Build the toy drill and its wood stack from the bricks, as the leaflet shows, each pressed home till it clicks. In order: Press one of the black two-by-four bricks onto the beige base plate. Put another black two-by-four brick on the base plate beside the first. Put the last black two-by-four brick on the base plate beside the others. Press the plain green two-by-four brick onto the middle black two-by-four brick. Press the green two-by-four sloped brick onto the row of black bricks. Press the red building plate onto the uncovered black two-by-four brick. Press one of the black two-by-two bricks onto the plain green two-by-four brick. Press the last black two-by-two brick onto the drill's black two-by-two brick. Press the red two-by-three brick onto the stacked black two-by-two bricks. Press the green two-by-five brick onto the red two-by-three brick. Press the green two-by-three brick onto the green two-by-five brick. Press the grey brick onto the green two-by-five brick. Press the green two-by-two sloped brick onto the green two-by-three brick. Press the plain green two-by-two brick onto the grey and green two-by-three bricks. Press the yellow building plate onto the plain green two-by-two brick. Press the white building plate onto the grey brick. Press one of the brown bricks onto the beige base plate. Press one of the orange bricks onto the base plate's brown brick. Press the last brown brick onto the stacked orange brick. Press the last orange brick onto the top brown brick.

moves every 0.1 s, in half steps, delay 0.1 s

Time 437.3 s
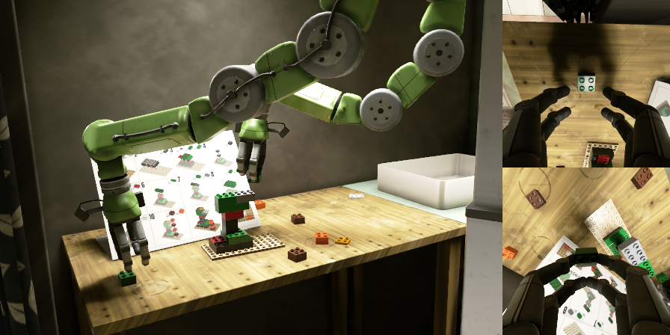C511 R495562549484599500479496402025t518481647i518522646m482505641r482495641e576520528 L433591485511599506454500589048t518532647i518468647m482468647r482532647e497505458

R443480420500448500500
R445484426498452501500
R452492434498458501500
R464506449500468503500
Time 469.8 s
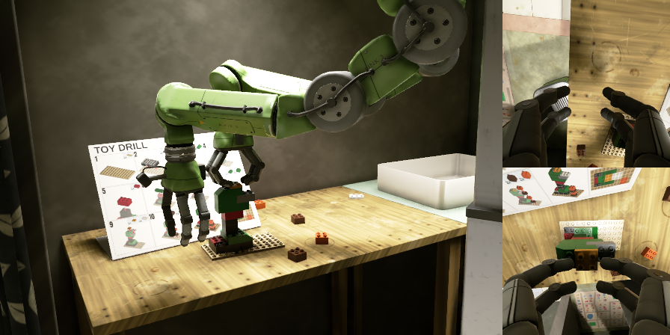C511 R489563522502600494593500537033t518477630i518526630m482522630r482478630e564511521 L464575474500600500448500585048t518531646i518468647m482468647r482532646e536510446

R509478508501506502500
R524476524500514500500
R541480541500522500500
R554494554503530500500
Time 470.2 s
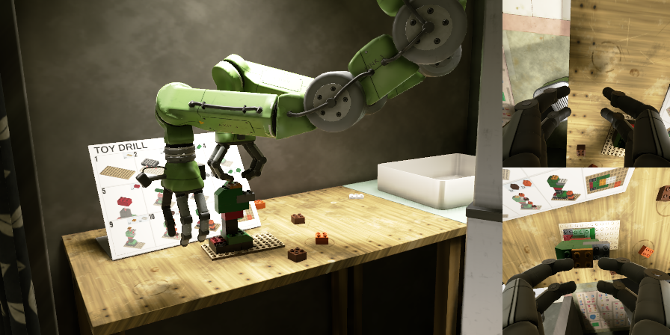C511 R491560525501600494595501532031t518477630i518523630m482522631r482478631e566511522 L464575474500600500448500585048t518531646i518468647m482468647r482532646e536510446

R562506563503536500500
R564516567504538499500
R562520568504538499500
R562522568503540497500
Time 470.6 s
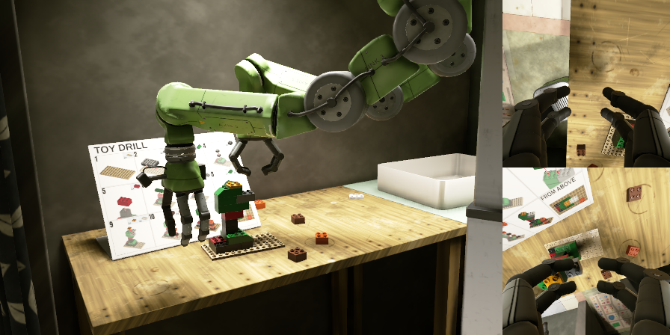C511 R503560537499600496600501508031t518477630i518523630m482522631r482478631e577515525 L464575474500600500448500585048t518531646i518468647m482468647r482532646e536510446

R564520567503540497500
R564520567504538499500
R564520567504538499500
R563520565503538497500
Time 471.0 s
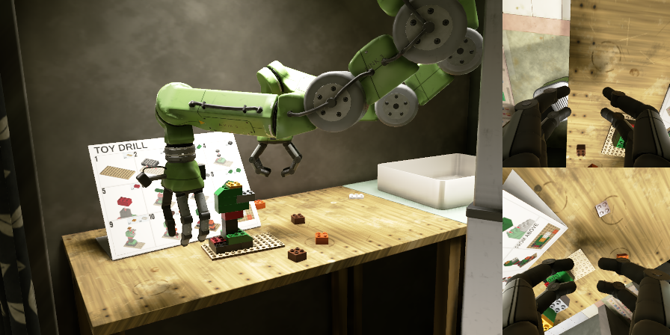C511 R516565552499600498598501478031t518477630i518523630m482522631r482478631e587519527 L464575474500600500448500585048t518531646i518468647m482468647r482532646e536510446

R563520565503538497500
R563522565503538497500
R561520566503538497500
R563520565503538497500
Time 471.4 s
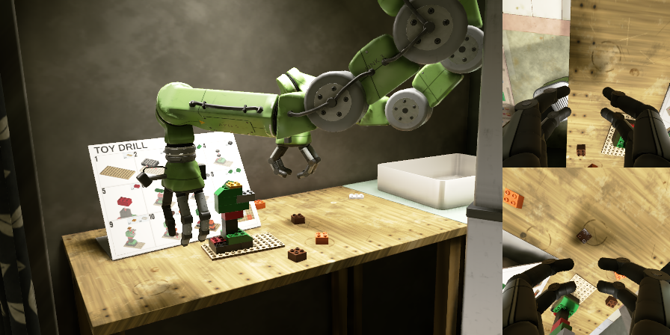C511 R528569565500600500589500455031t518477630i518523630m482522631r482478631e594522527 L464575474500600500448500585048t518531646i518468647m482468647r482532646e536510446

R564520567503538497500
R564522567503538497500
R562520568505538496500
R561520566505538496500
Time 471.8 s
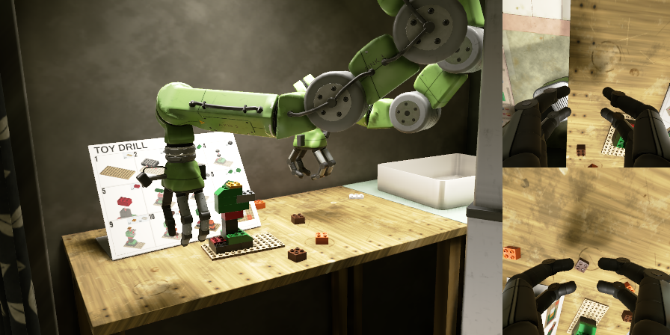C511 R543574581501600501570500429031t518477630i518523630m482522631r482478631e598523529 L464575474500600500448500585048t518531646i518468647m482468647r482532646e536510446

R561520566503538497500
R563520565502538496500
R561518566502538496500
R561520566502538496500
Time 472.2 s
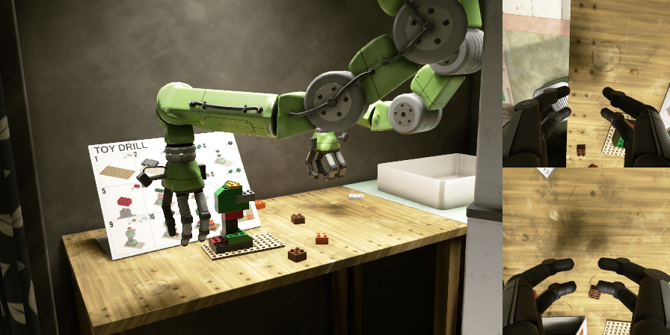C511 R556579595504600501547499412031t518477630i518523630m482522631r482478631e599524532 L464575474500600500448500585048t518531646i518468647m482468647r482532646e536510446

R561520566502538496500
R563518565502538496500
R563518565502538496500
R561520566502538496500
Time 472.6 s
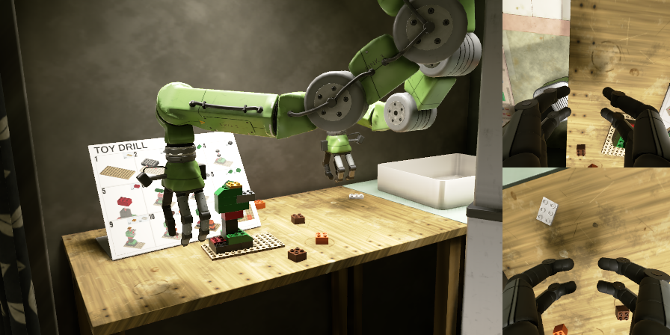C511 R568583608506600500524499403031t518477630i518523630m482522631r482478631e598524540 L464575474500600500448500585048t518531646i518468647m482468647r482532646e536510446

R561520566502538496500
R557520562503536497500
R552520555503532497500
R542520543502526496500
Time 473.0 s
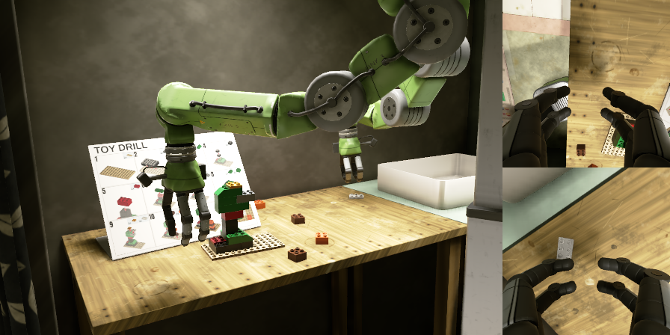C511 R582588624509600498492499400031t518477630i518523630m482522631r482478631e599522551 L465575474500600500448500585048t518531646i518468647m482468647r482532646e536510446

R532520533500520497500
R519518521502512499500
R510514510502506499500
hold
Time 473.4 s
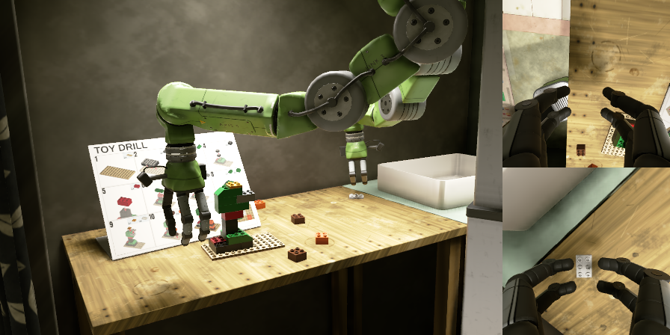C511 R589593632510599496477499403031t518477630i518523630m482522631r482478631e599519559 L465575474500600500448500585048t518531646i518468647m482468647r482532646e536510446

R500500497
hold
hold
hold
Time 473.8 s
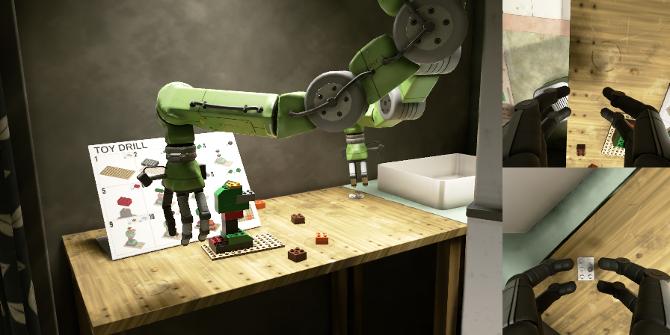C511 R590594632510599497476499403031t518477630i518523630m482522631r482478631e599519560 L465575474500600500448500585048t518531646i518468647m482468647r482532646e536510446

hold
R499500496
hold
R499498498
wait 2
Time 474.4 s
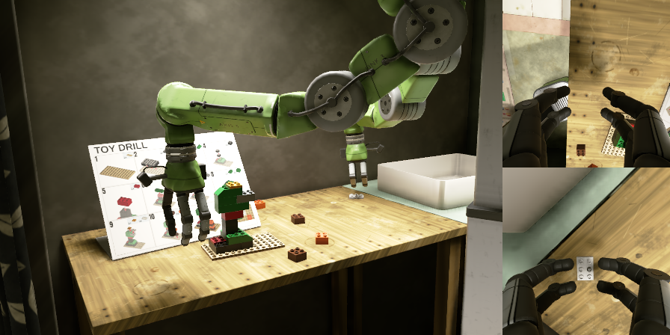C511 R590594632510599497476499403031t518477630i518523630m482522631r482478631e599519560 L465575474500600500448500585048t518531646i518468647m482468647r482532646e536510446

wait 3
R500504497t500505500i500495500m500496500r500504500
R500514497t500504499i500494498m500494498r500506498
R502522499t500501500i500499500m500498500r500502500
R503526497503500500500t500500499i500498500m500497499r500503499
